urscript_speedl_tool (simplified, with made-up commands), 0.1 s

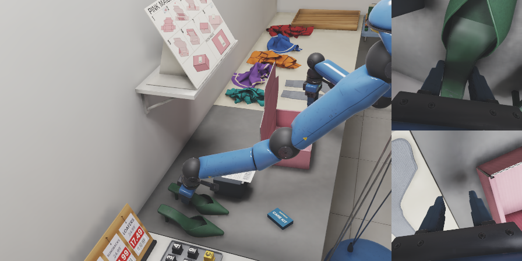R 457 982 1601, 0 100 0, -53 0 -85, 45. L -124 1040 1114, -17 89 42, -45 31 -84, 46. Base. Camera 1076, -5 56 83, 100 9 0

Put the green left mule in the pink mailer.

right: speedl(in_tool([0.000, 0.000, 0.000, 0.00, 0.00, 0.00]), a=5)
right: rq_move(133)
left: speedl(in_tool([0.002, -0.006, -0.011, -0.02, -0.01, -0.03]), a=5)
left: rq_move(140)
set_base([0.000, 0.000, 0.00])
